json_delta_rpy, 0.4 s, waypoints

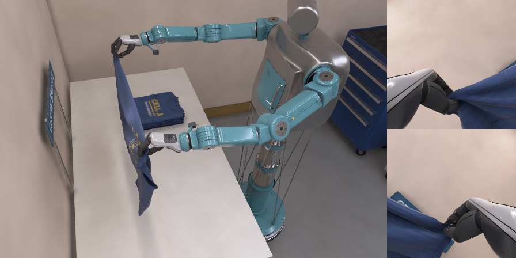R 795 -257 1442, 67 1 -74, 74 1 67, 0, tips 16 38 124, 22 53 126, 3 52 124. L 768 360 1442, 66 -20 -73, -74 -2 -67, 0, tips 14 -34 125, 17 -49 125, 4 -49 126. Base. Camera 825 1092 2258, -21 -68 -70, -96 26 4

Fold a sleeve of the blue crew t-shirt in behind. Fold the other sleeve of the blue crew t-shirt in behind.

{"right": {"position": {"x": 0.3, "y": -0.9, "z": -40.8}, "rotation": {"roll": -0.1, "pitch": 0.6, "yaw": 0.4}, "thumb": {"thumb_x": 3.4, "thumb_y": 29.5, "thumb_z": -14.2}, "index": {"index_x": -3.0, "index_y": -20.2, "index_z": -9.9}, "middle": {"middle_x": 1.4, "middle_y": -7.4, "middle_z": -4.2}}, "left": {"position": {"x": 0.3, "y": -0.1, "z": -40.7}, "rotation": {"roll": -0.3, "pitch": 0.7, "yaw": -0.3}, "thumb": {"thumb_x": 3.2, "thumb_y": -22.4, "thumb_z": -7.9}, "index": {"index_x": 2.4, "index_y": 12.4, "index_z": -5.0}, "middle": {"middle_x": 0.8, "middle_y": 5.9, "middle_z": -3.5}}}
